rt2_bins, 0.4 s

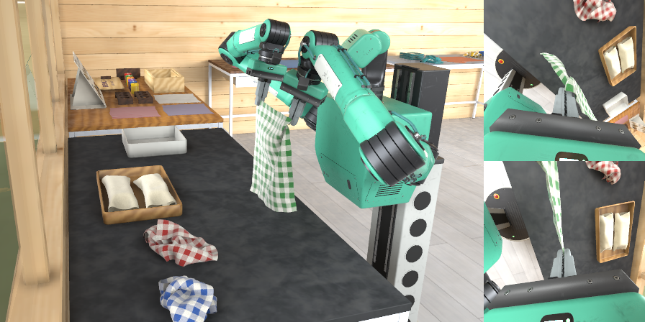R 369 -113 326, 20 0 -98, 98 1 20, 2. L 363 121 328, 14 -32 -94, 68 -66 32, 2. Base. Camera 896 1266 649, -31 -89 -33, -95 32 2

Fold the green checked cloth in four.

0 127 128 124 128 127 128 255 125 129 124 142 113 72 255 128 128 128
